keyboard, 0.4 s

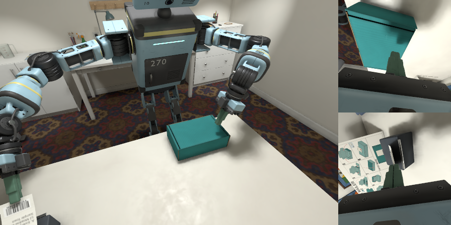R -441 448 197, 32 67 -67, -28 75 60, 0. L 203 453 507, -33 93 -13, 32 -2 -95, 0. Base. Camera 1391, -2 62 79, 100 2 0

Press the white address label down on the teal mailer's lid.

R> a10 r51 w22
